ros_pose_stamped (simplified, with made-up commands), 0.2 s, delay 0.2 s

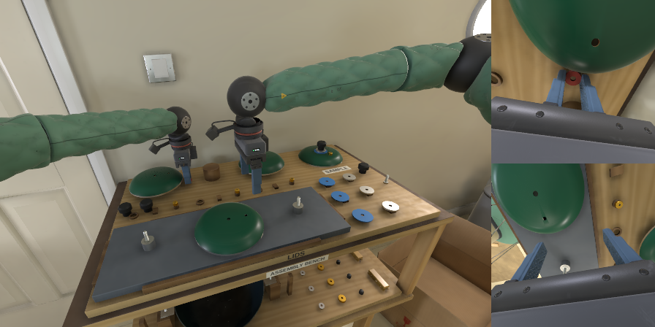R 661 47 142, 0 0 -100, 100 0 0, 90. L 894 209 43, 0 0 -100, 100 -8 0, 24. Base. Camera 182 187 455, 85 -23 -47, -28 -96 -4
right_pose: {position: {x: 0.6614, y: 0.0472, z: 0.1416}, orientation: {x: -0.709, y: -0.705, z: 0.001, w: 0.002}}
right_gripper: {position: 0.0900}
left_pose: {position: {x: 0.8939, y: 0.2088, z: 0.0430}, orientation: {x: 0.735, y: 0.678, z: -0.001, w: 0.002}}
left_gripper: {position: 0.0236}
base: {forward: 0.0000, left: 0.0000, turn_left: 0.000}

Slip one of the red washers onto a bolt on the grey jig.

right_pose: {position: {x: 0.7053, y: 0.0509, z: 0.1359}, orientation: {x: -0.709, y: -0.705, z: 0.000, w: 0.002}}
left_pose: {position: {x: 0.8675, y: 0.2339, z: 0.1063}, orientation: {x: 0.711, y: 0.704, z: -0.001, w: 0.002}}
left_gripper: {position: 0.0211}
